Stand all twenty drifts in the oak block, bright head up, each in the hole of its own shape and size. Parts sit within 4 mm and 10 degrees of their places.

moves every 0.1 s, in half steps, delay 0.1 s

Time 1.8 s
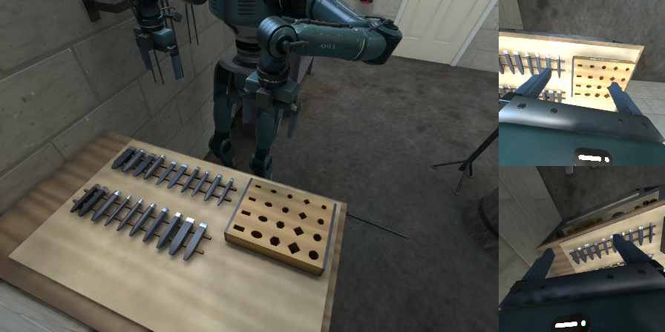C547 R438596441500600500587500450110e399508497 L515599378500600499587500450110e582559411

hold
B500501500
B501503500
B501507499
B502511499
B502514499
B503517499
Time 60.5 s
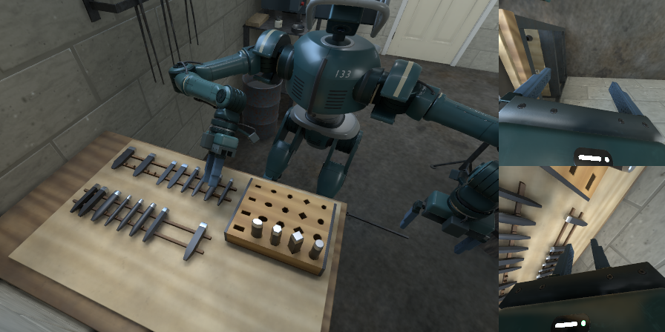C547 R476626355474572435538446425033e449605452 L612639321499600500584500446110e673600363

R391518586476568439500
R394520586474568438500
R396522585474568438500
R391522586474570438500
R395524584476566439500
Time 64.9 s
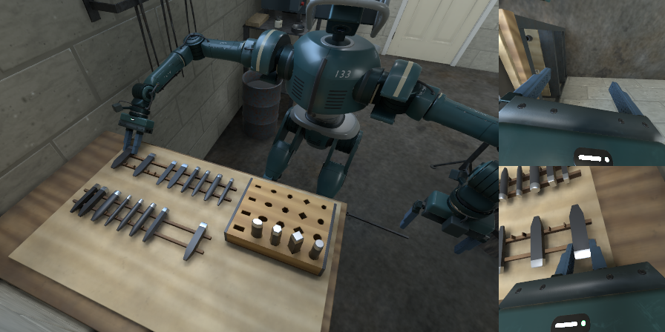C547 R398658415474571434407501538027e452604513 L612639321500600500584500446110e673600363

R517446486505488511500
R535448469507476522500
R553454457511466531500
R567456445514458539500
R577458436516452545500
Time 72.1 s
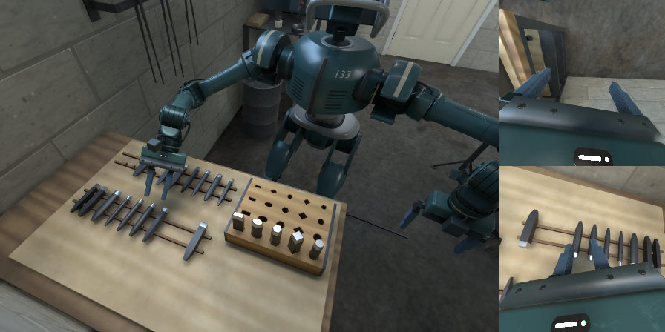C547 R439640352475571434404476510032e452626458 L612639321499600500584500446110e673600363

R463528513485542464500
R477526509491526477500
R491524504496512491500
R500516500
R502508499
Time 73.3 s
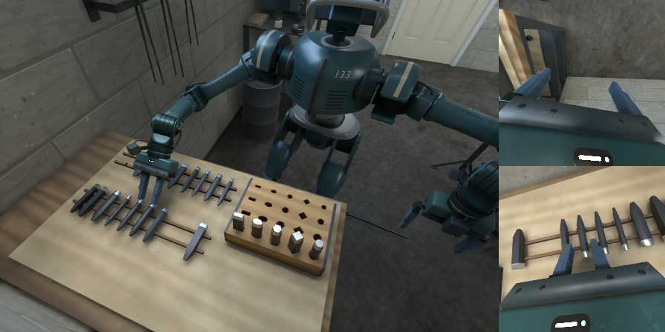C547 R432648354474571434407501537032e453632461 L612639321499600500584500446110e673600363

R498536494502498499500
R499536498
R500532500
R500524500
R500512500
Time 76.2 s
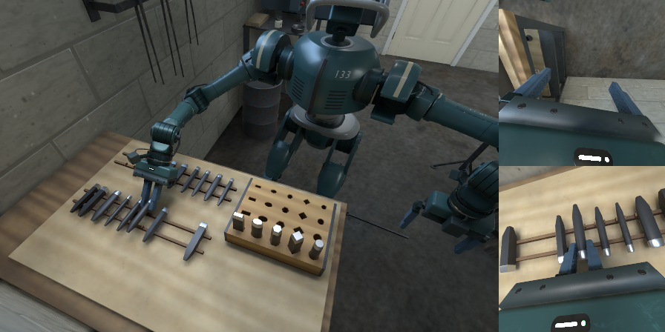C547 R432652353475572435407501536018e454633461 L612639321500600500584500446110e673600363

R559438494506464537500
R575436493508456543500
R590438490510448551500
R601438489512442557500
R609440486512438560500
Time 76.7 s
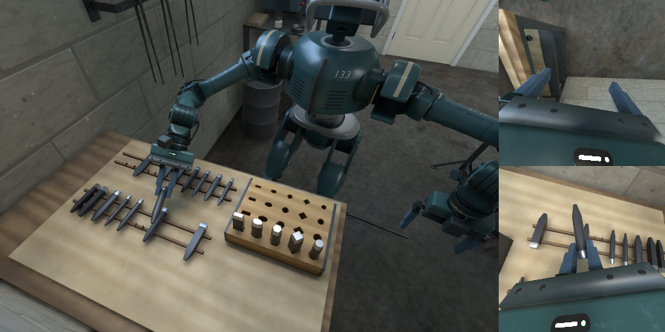C547 R449635351475567430406465500018e452626459 L612639321500600500584500446110e673600363

R615442485512434564500
R621448483513432566500
R626452479514430568500
R627458477514430568500
R630464474513430569500
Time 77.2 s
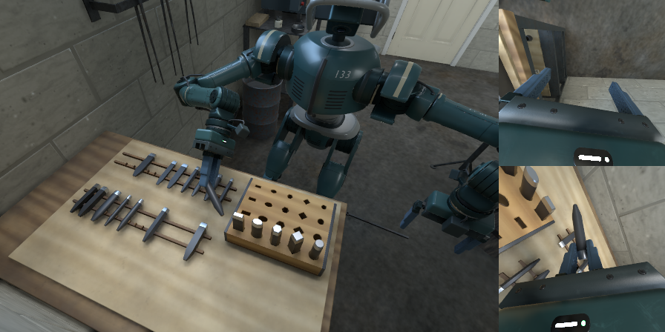C547 R481620347482562424460424448018e453615447 L612639321500600500584500446110e673600363

R629474473513430569500
R624484469514430568500
R619494465513430566500
R615502463513432566500
R609508462512434564500
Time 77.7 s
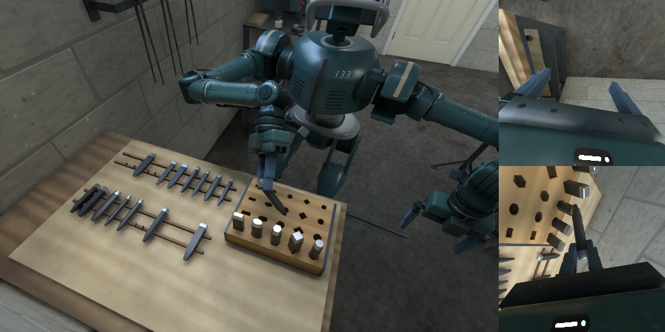C547 R516615339493564423550436442018e464600427 L612639321500600500584500446110e673600363

R601514463512436560500
R590520465512440557500
R575522468509450549500
R561522473506458542500
R546524479505468533500e545500477
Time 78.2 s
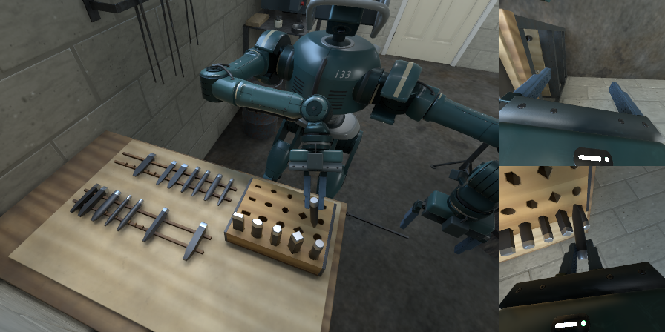C547 R542619329498570428597484482018e482589413 L612639321500600499584500446110e673600363

R524524489504482517500
R508522497
hold
hold
R498498501
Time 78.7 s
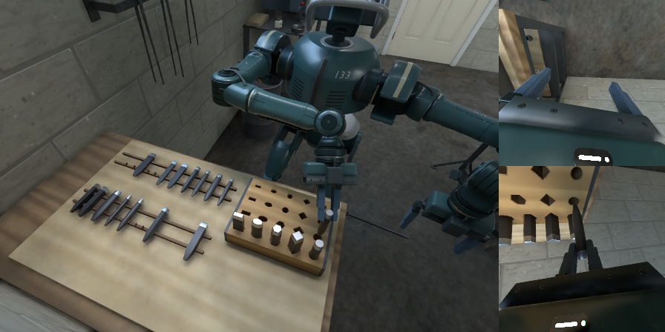C547 R549625326499572430600499497018e489590409 L612639321500600500584500446110e673601363

hold
hold
hold
hold
R500508500497498502500
R499516498
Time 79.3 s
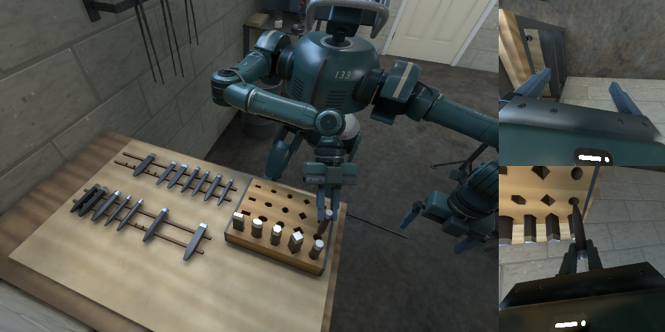C547 R549625326499571430600499497018e488590409 L612639321499600500584500446110e673601363

R499524498497498502500
R500530500
R501536502
R500536500
R498532501
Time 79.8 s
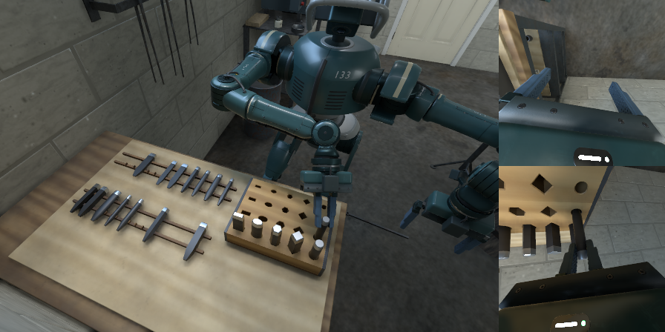C547 R549633326499570429600500499018e488593409 L612639321499600500584500446110e673601363

R498526501
R500518500
R500510500
R500504500
hold
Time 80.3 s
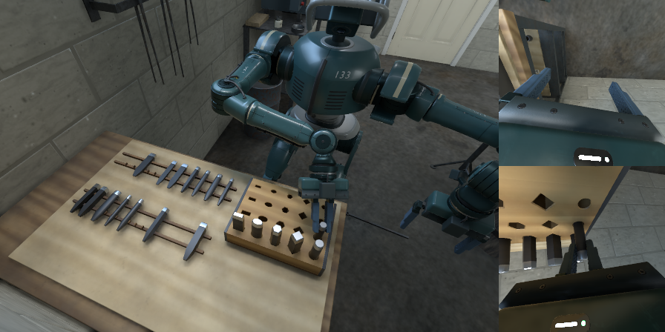C547 R549639326499570429600500499018e488597409 L612639321499600500584500446110e673601363

hold
R499500498500500500511
hold
R500502500
hold
R501494502
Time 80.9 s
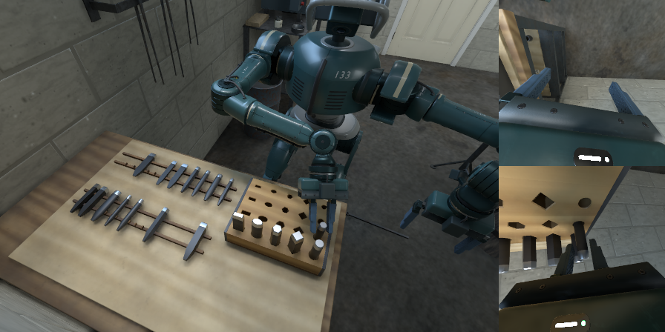C547 R548639326499570429600500499029e488597409 L612639321499600500584500446110e673601363

R500482500
R500466500
R500452500
R491446501498508494500
R479450505496520481500
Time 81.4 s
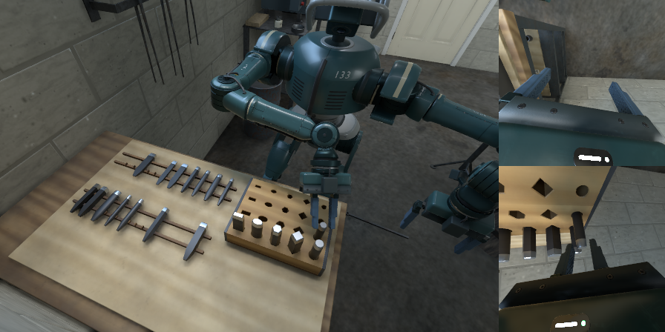C547 R549632326499570429600500499029e488593409 L612639321500600500584500446110e673601363

R464460508495532467500
R451468509491542458500
R441472509490550449500
R433478512488556443500e453540527
R425484515487562439500 Le500498500
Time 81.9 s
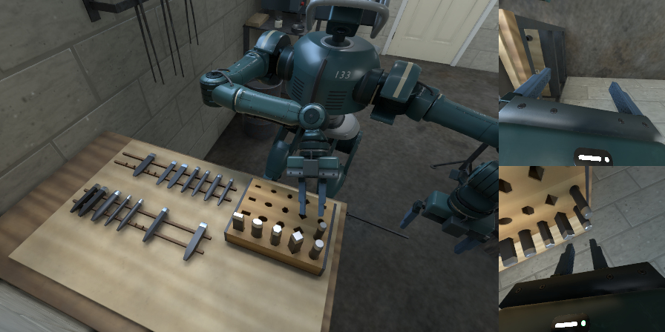C547 R538621328497566425589468468029e479594414 L612639321499600500584500446110e673601363

R418490515486566432500
R417494513486566432500
R412496516484570431500
R413504518486570430500
R412510516486570430500
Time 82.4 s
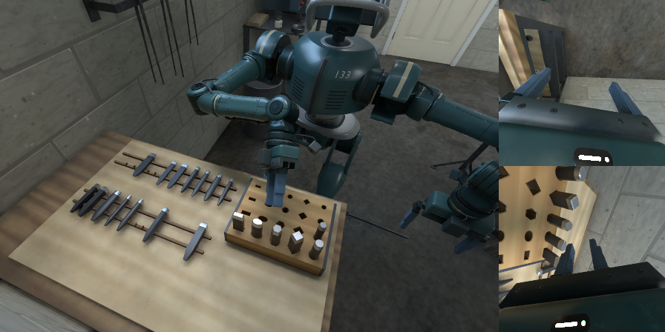C547 R515618332488561421521424438029e468608423 L612638321499600500584500446110e673601363

R414516515486570432500
R414522515486570430500
R420528513486570430500
R424536513486570432500
R434544509485566435500
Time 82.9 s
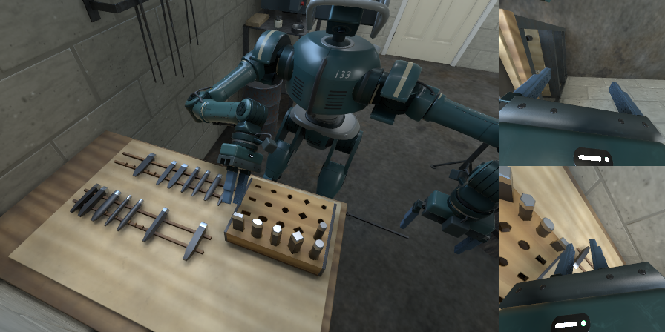C547 R492623336478563425434434464029e464622432 L612639321499600500584500446110e673601363

R440550507486564437500
R448554506488558443500
R456556503488552447500
R465554502491544455500e504526517
R474550501492536464500e500516514
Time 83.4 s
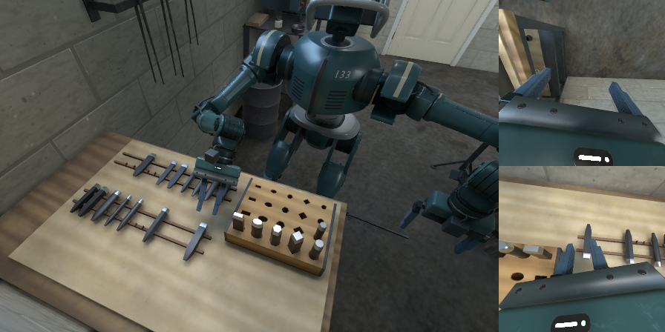C547 R476637338474569432403482518029e467635437 L612639321499600500584500446110e673601363

R484540501494524477500
R494530502498512489500
R498520501
hold
hold
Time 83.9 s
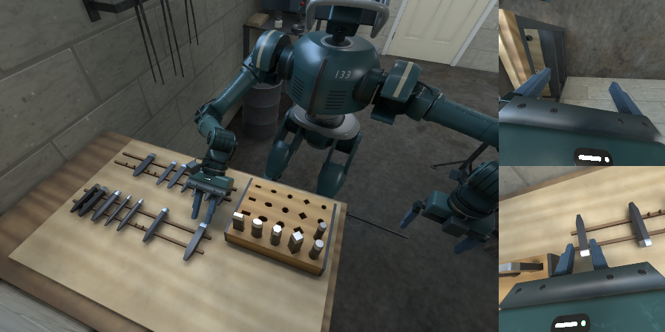C547 R472647338475571434407502538029e467639440 L612639321499600500584500446110e673601363

hold
hold
hold
R498508494
R497520488498500501500
R498532489
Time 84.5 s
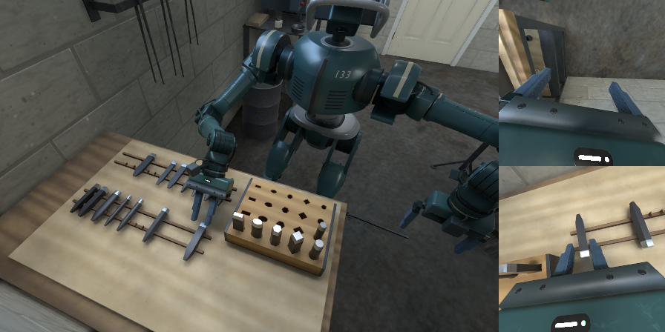C547 R472648337475571434407501537029e468639440 L612639321499600500584500446110e673601363

R498536494
R499534498
R500530500
R500522500
R500514500
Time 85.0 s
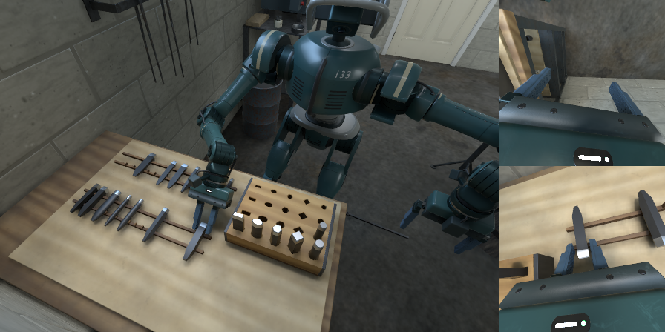C547 R471657336475571434407501537029e469643442 L612639321499600500584500446110e673601363

hold
hold
hold
R500500500501500502471
hold
hold
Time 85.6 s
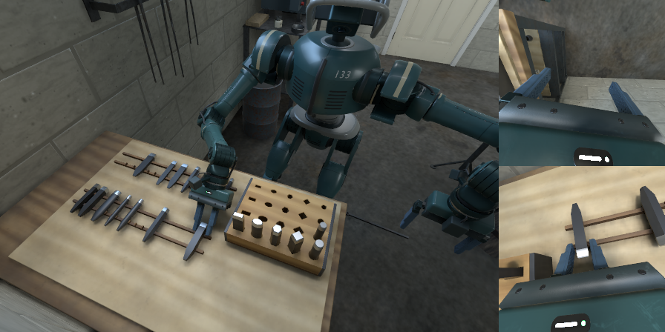C547 R471658336474571434407501537029e469643442 L612639321499600500584500446110e673601363

hold
hold
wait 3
R500490500
R500480500
R499462498
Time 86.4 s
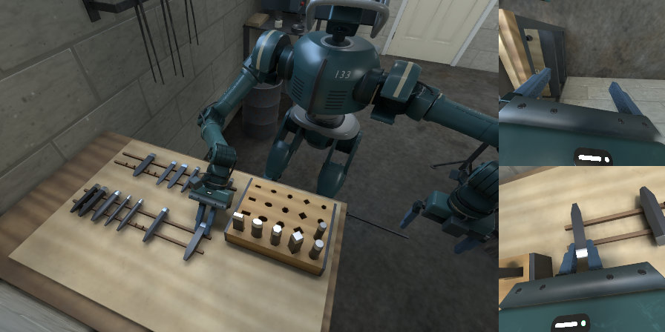C547 R471658336474571435407501537019e469643442 L612639321500600500584500446110e673601363

R502448499498496504500
R508438502498484516500
R516436502499472530500
R524434500497458546500
R533434499498448557500
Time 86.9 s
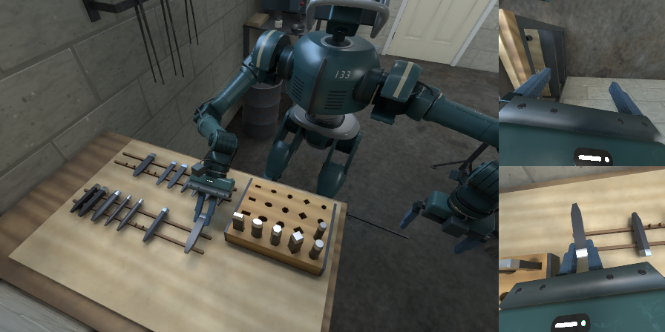C547 R473645336474568431404490527019e466637440 L612639321500600500584500446110e673601363

R540436499498440564500
R548438499498436569500
R555442499498434572500
R562448499499432573500
R568454497500432575500
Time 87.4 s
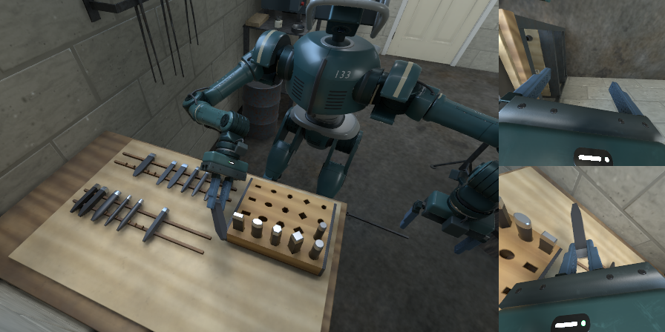C547 R485628336481551416428435476019e458626442 L612639321500600500584500446110e673601363

R573460497499432573500
R574466495499432573500
R577472496499432573500
R579478495499432573500
R578486493498432572500
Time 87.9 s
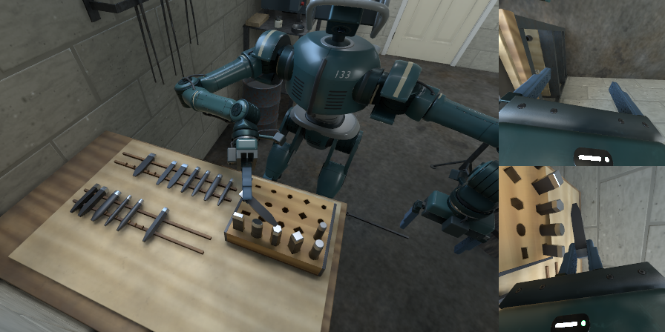C547 R505618335505546411512411455019e455611440 L612639321500600500584500446110e673601363

R574494491497432574500
R571498490497432574500
R566504491499432573500
R562508492499432573500
R552512491499438566500
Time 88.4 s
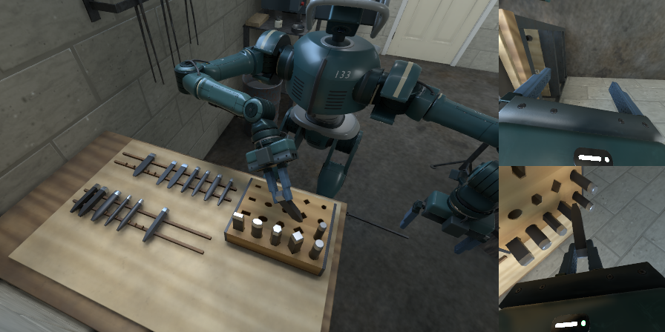C547 R525617333526556422584447490019e460593432 L612639321500600500584500446110e673601363

R545514491498444562500
R536518492499452552500
R528518495498462540500
R515520497499478523500
R504518499
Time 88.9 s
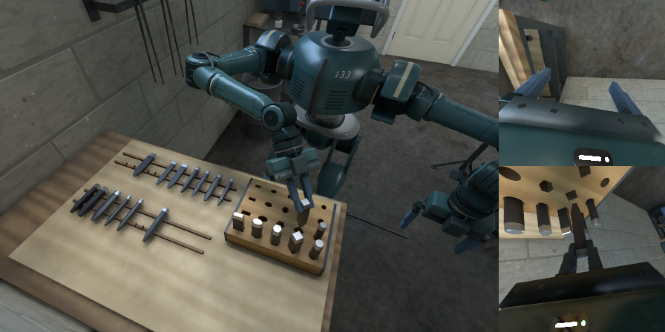C547 R537622331529570435593496537019e470584423 L612639321500600500584500446110e673601363

R498512501
hold
hold
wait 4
R500506500498500501500
R503516501
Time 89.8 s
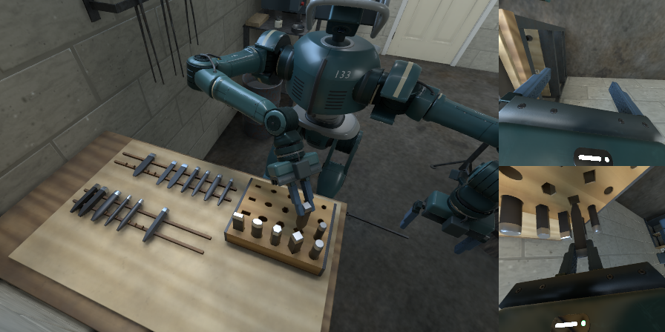C547 R537625331528571436592499539019e471585422 L612639321500600500584500446110e673601363

R503526501
R500530500
R498534501
R500534500
R500530500
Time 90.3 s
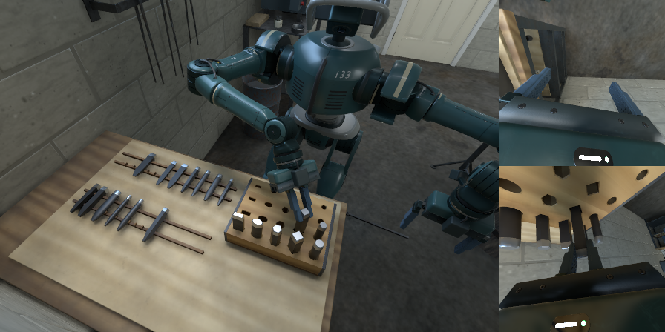C547 R538632331528571435592500539019e470589421 L612639321500600500584500446110e673601363

R501526502
R501518502
R498510501
hold
R500500500
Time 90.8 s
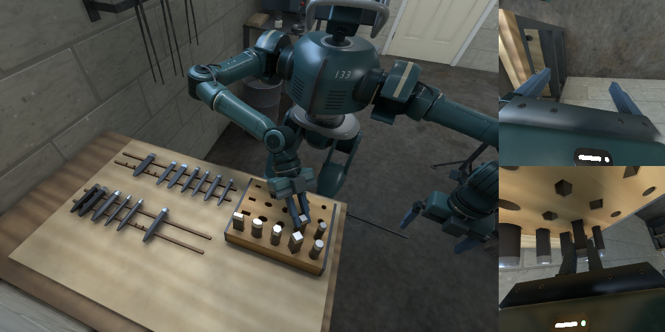C547 R538638331528571435592500539019e470592421 L612639321500600500584500446110e673601363

hold
hold
R500500500500500500513
hold
hold
hold
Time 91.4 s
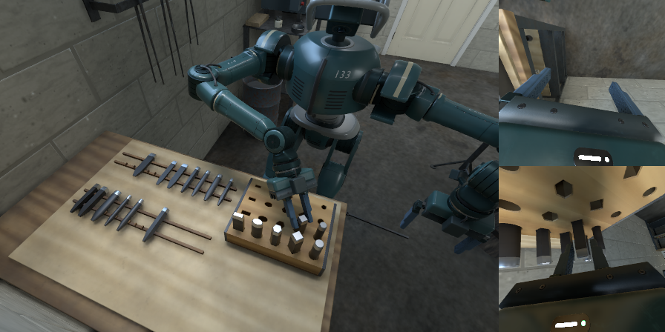C547 R538638331528571435592500539032e470592421 L612639321499600500584500446110e673601363

R500500500
R500490500
R500476500
R500458500
R498446501499502498500
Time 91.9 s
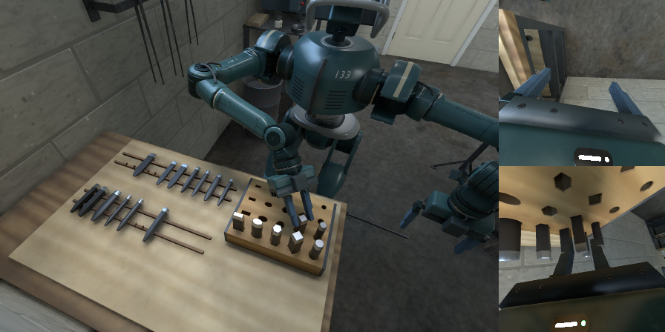C547 R538635331528571435592500539032e470591421 L612639321500600500584500446110e673601363

R485450503499514484500
R470460506500528468500
R455470509500542454500
R443478512501554441500
R431486513501560434500
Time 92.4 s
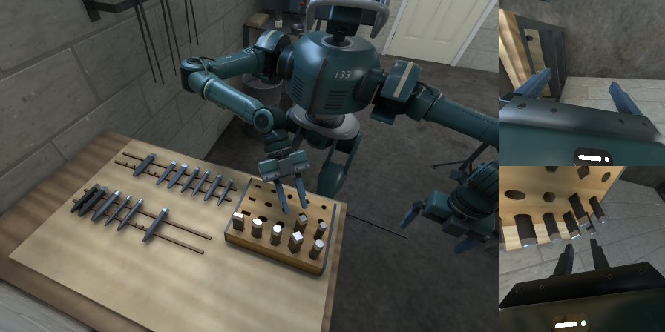C547 R530623332529563428595474515032e465590427 L612639321499600500584500446110e673601363

R422492514500564430500
R414500515501566427500
R408504517501568427500
R403510518501568427500
R400514520500568425500
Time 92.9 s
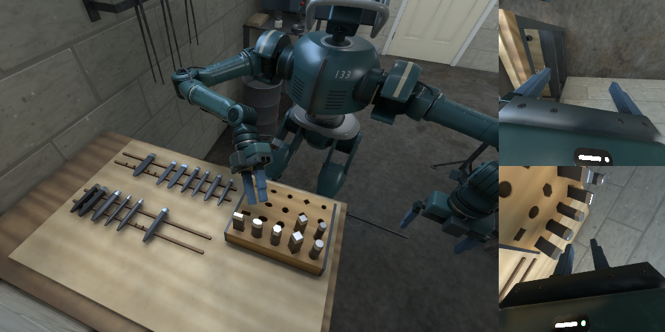C547 R507622337516548414551421465032e453605442 L612639321499600500584500446110e673601363

R395520520500568425500
R394522521501568427500
R394526521501570427500
R397530519501568427500
R400532520500568425500
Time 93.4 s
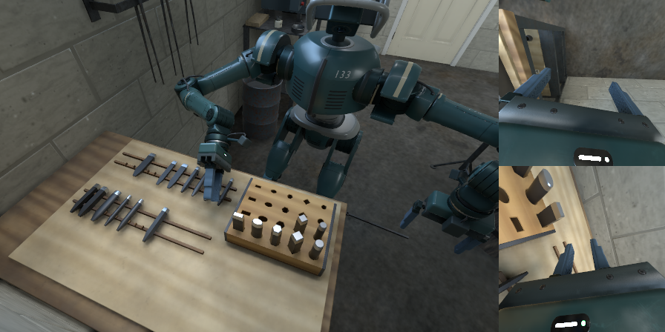C547 R478628342491547412462417459032e451621455 L612639321499600500584500446110e673601363

R404532522501568427500
R408534521501570427500
R417536520500568430500e506516501
R426536519500564432500
R436532517500556440500
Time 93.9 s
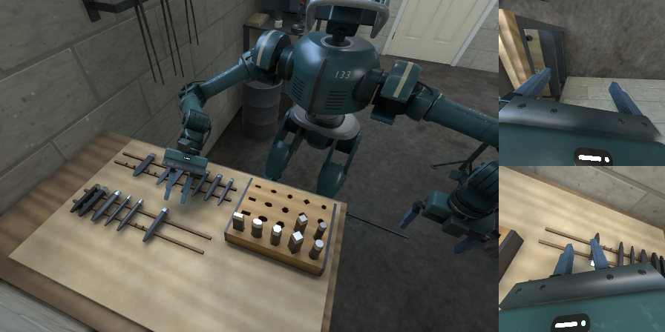C547 R453638348475561425406467505032e452628459 L612639321500600500584500446110e673601363

R452532511500546450500
R465530509500536461500
R480526506501520480500
R494522502501506494500
hold
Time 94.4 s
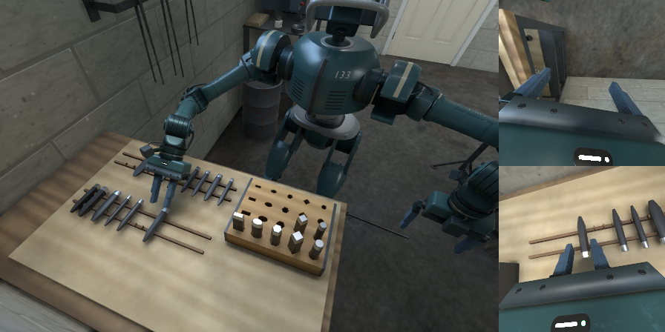C547 R442646350475571434407501536032e454631458 L612639321499600500584500446110e673601363

R500504500
hold
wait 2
R498510494500502500500
R495520489
R496532491
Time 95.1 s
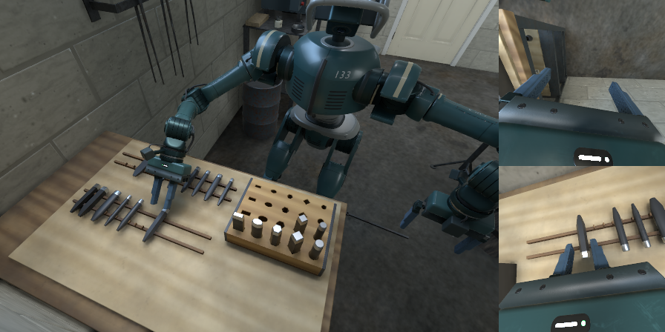C547 R442648350475571434407501537032e454632457 L612639321499600499584500446110e673601363

R498536494498500501500
R499536498
R500530500
R500520500
R500514500
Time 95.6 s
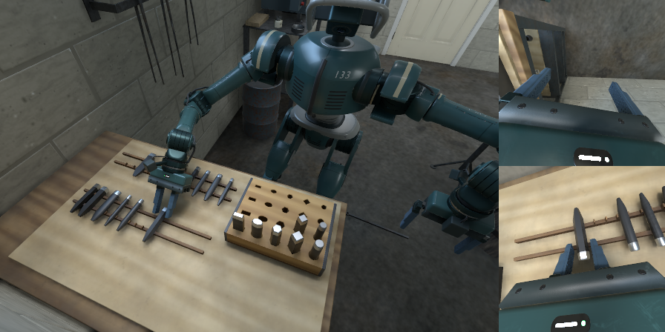C547 R442657349474571434407501537032e456635458 L612639321499600500584500446110e673601363

hold
hold
hold
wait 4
R500498500500500500468
hold
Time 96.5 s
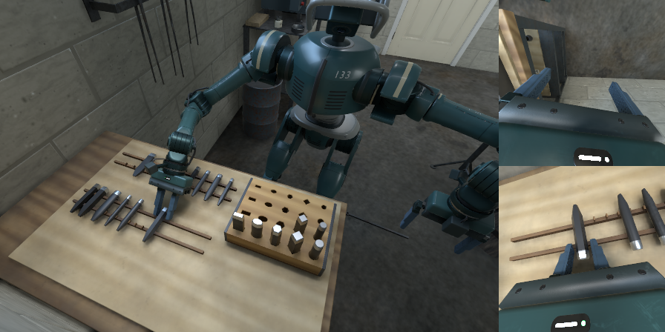C547 R442658349474571434407501537032e456636458 L612639321499600500584500446110e673601363

R500500500
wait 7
R500502500
hold
hold
R500494500
R500484500
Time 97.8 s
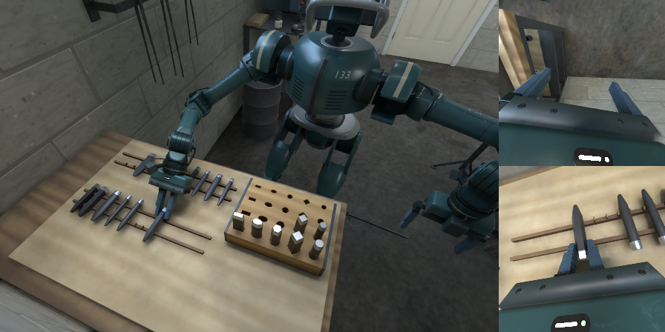C547 R442658349474571434407501537021e456636458 L612639321499600500584500446110e673601363

R500464500
R503446498499498503500
R517436500503488512500
R534434501509474523500
R552432501512462535500
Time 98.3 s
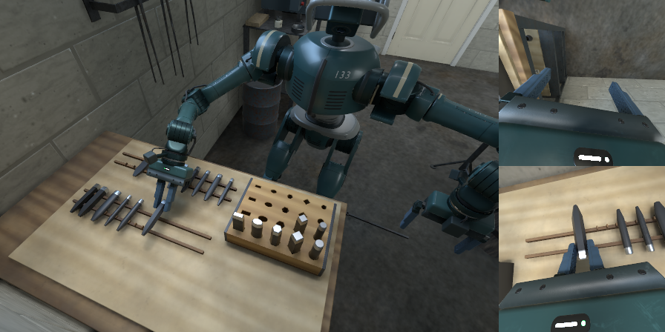C547 R444647349475571435405494531021e455632456 L612639321500600500584500446110e673601363

R565430499516452545500
R575432500520444551500
R585430500524440556500
R593432497524434561500
R596438495526432562500
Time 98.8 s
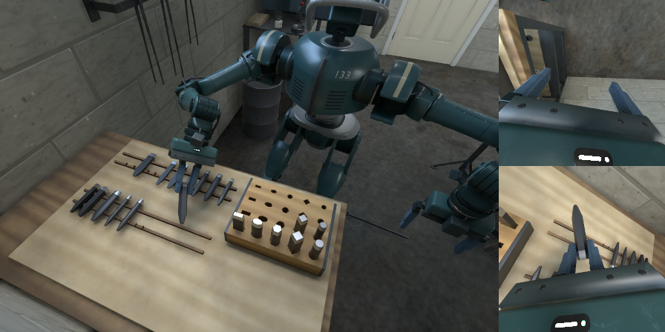C547 R464628349474571435417450478021e452620450 L612639321500600500584500446110e673601363

R598444494526430562500
R601450492526430562500
R601460489525430565500
R601470485525430565500
R596484481527430564500
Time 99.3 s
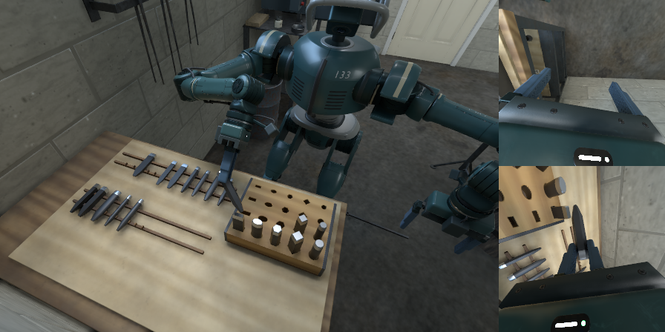C547 R492615347474571435490431428021e457603436 L612639321500600500584500446110e673601363

R592496476527428564500
R585508471526430562500
R579516470524432561500
R570524472522438557500
R561528476520444551500
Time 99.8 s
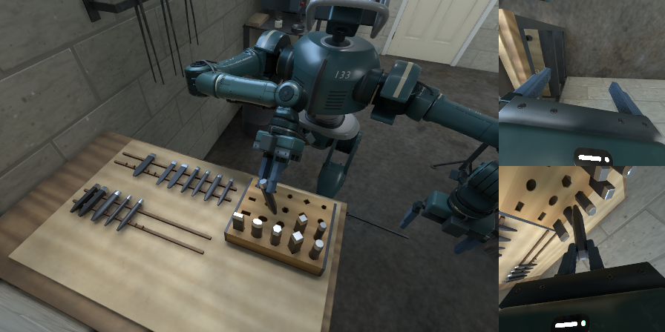C547 R515617340474572435571469437021e469590422 L612639321500600500584500446110e673601363

R549528479516454542500
R536528482512464533500
R519524489508478519500
R506522498
hold
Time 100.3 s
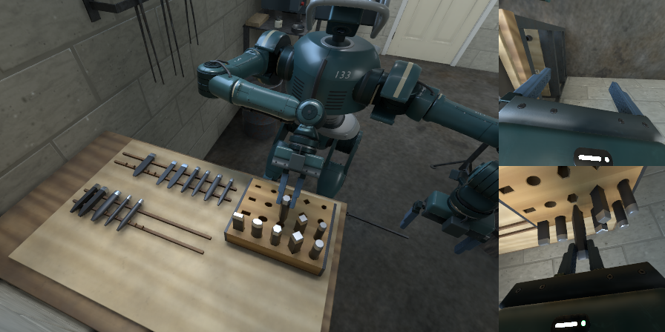C547 R525624335474572435593500463021e478587415 L612639321500600500584500446110e673601363

hold
R500498500
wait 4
R501508502
R500516500501500502500
R498526501
